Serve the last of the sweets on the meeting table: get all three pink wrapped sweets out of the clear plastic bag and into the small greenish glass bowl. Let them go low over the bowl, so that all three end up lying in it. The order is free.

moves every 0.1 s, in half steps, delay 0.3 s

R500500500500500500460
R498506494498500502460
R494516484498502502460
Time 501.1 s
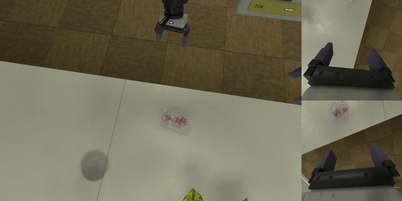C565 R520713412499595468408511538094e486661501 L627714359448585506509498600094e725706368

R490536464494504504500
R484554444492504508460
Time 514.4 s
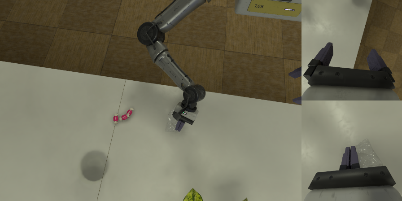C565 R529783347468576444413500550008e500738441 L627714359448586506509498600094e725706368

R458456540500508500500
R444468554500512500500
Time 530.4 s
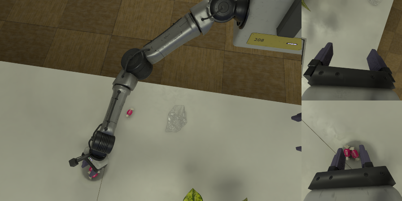C565 R434778303458582461433500574040e485723395 L619714317448586506509498600094e718706326

R532458556
R544472576498500500500
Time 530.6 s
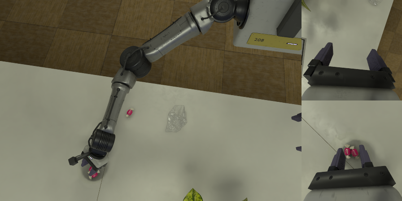C565 R435772305458582461433500574040e482721399 L619714317448585506509498600094e718706326

R550486588498500502500
R552498594
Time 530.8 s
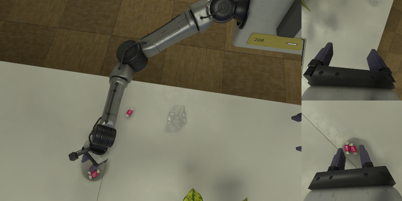C565 R437768309457582461433500574043e478718407 L619714317448585506509498600094e718706326

R554506594500498500500
R554514594498498500500
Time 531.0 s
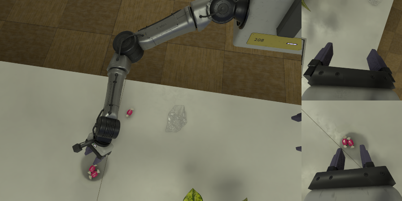C565 R443765319456581461433500574043e475713417 L619714317448585506509498600094e718706326

R554520594
R554524594500498500500
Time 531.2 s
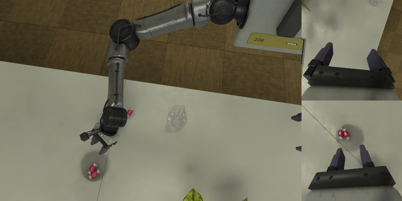C565 R449765329456581460433500574043e472707426 L619714317448585506509498600094e718706326

R554524594500498500500
R552528592
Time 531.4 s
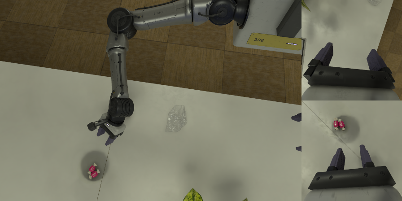C565 R454767339456580459432500574043e471700433 L619714317448585506509498600094e718706326

R550530588498500500500
R544534576
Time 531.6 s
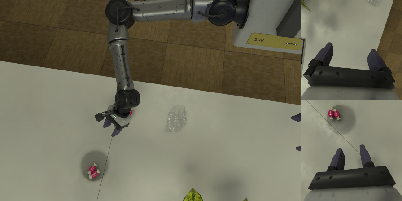C565 R459769346456580459432500573043e471693438 L619714317448585506509498600094e718706326

R536538562
R524534542
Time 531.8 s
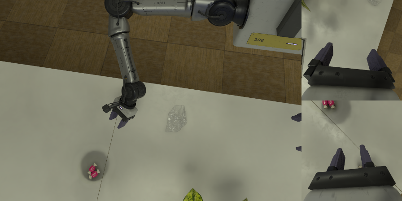C565 R465772357455579458432500573043e471687440 L619714317448585506509498600094e718706326

R514524524
R506512510
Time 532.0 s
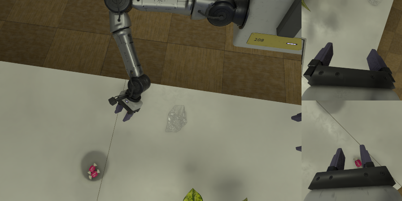C565 R468775363455579458432500573043e471685441 L619714317448585506509498600094e718706326

hold
R500502500
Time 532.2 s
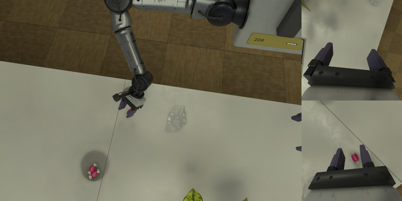C565 R471779367456579458432500573043e471685441 L619714317448585506509498600094e718706326

hold
hold
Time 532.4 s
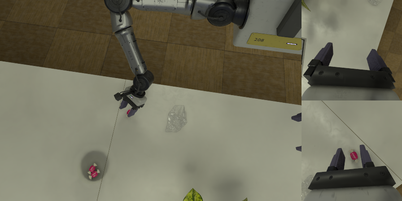C565 R471779367456579458432500573043e471686441 L619714317448585506509498600094e718706326

R500506500
R500516498
R500526498
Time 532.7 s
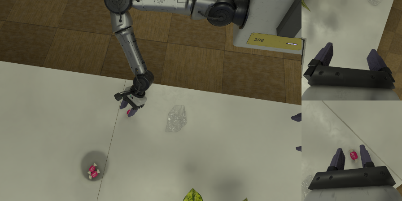C565 R471780367456579458432500573043e471686441 L619714317448585506509498600094e718706326

R500532498500498502500
R500528500
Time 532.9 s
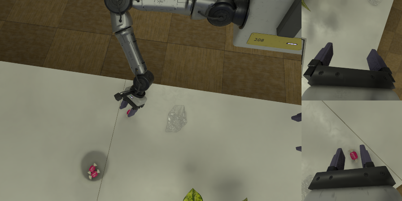C565 R471781367456579458432500573043e471687441 L619714317448585506509498600094e718706326

R500522500
R500510500
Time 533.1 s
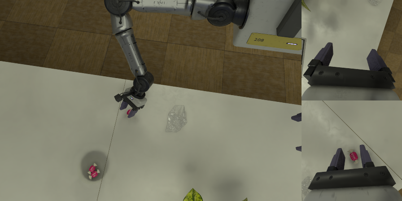C565 R471784367456579458431500573043e471690441 L619714317448585506509498600094e718706326

hold
R500500500
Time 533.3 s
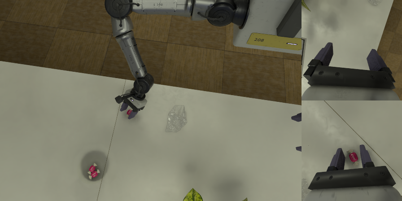C565 R471786367455579458431500572043e471692440 L619714317448586506509498600094e718706326

R500500500500500500460
R500500500500500500460
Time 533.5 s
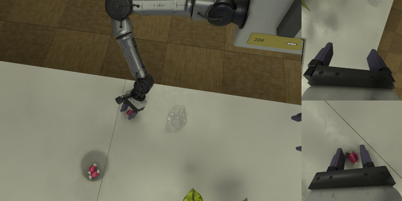C565 R471787367455579458431500572043e471693440 L619714317448585506509498600094e718706326

R500500500500500500460
hold
R500500500500500500464
hold
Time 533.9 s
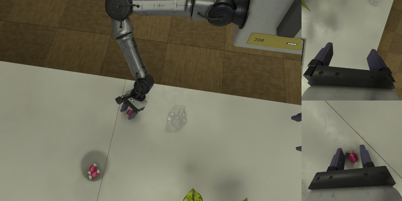C565 R471787367455579458431500572036e471693440 L619714317448585506509498600094e718706326

hold
hold
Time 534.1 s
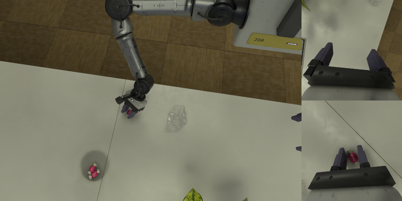C565 R471787367455579458431500572023e471693440 L619714317448585506509498600094e718706326

hold
hold
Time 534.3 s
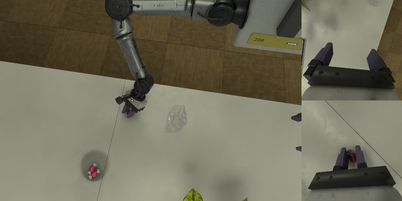C565 R471787367455579458431500572023e471693440 L619714317448585506509498600094e718706326

R498488496
R496474492
R488456476
R478446458
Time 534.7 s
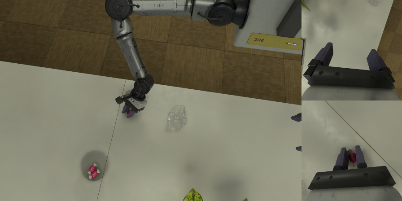C565 R471786367455579458431500572023e471692440 L619714317448585506509498600094e718706326

R464448434502500498500
R456454416
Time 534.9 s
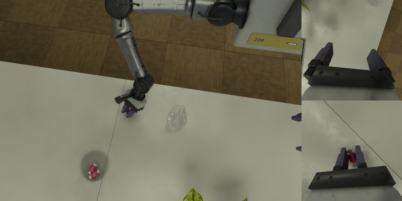C565 R469781364455579458431500572023e471690440 L619714317448585506509498600094e718706326

R452460406
R450462402
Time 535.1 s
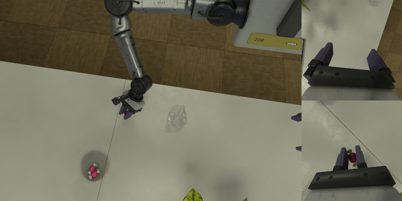C565 R465776356456580459431500572023e471689440 L619714317448585506509498600094e718706326

R448464400502500498500
R446466400
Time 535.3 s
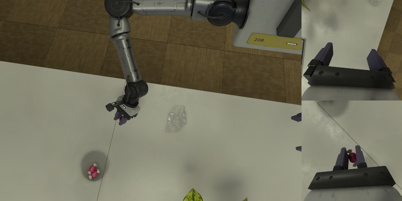C565 R460772346456580459431500572023e471694438 L619714317448586506509498600094e718706326

R446474398e514564426
R446484398500502500500
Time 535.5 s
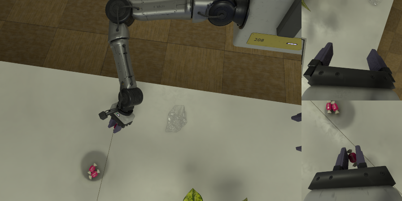C565 R456769339457581459431500572023e471701433 L619714317449586506509498600094e718706326

R448494398502502500500
R448504400
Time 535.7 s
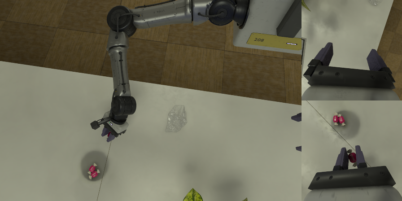C565 R450766328458581460431500572023e473708426 L619714317448586506509498600094e718706326

R454518412500500500500
R462532428500500500500
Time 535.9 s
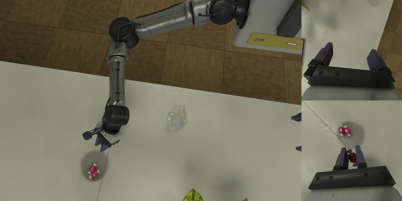C565 R445765318458582460431500573023e475714416 L619714317449586506509498600094e718706326

R474546454
R486554474500500502518
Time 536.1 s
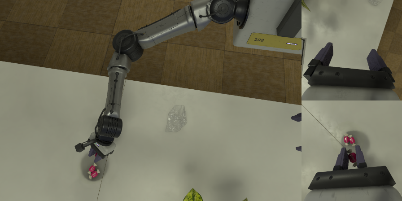C565 R440766308459582461431501573023e479718405 L619714317449586506509499600094e718706326

R492548488
R494534496
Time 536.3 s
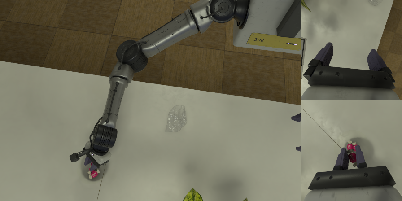C565 R436772302459582461431501573023e483721397 L619714316449586506509499600094e718706326

R496516498
hold
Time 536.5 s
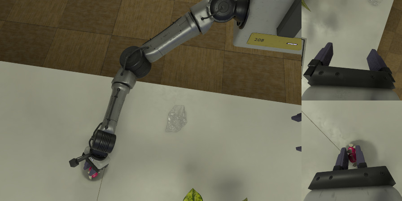C565 R436776301459582460431501572023e485723394 L619714317449586506509498600094e718706326

R500502500
hold
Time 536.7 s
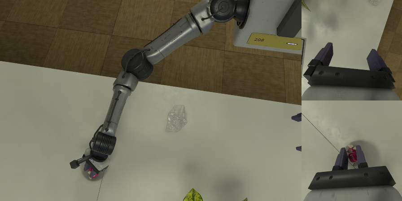C565 R436778301459582460431500572039e486723393 L619714317448585506509498600094e718706326

hold
hold
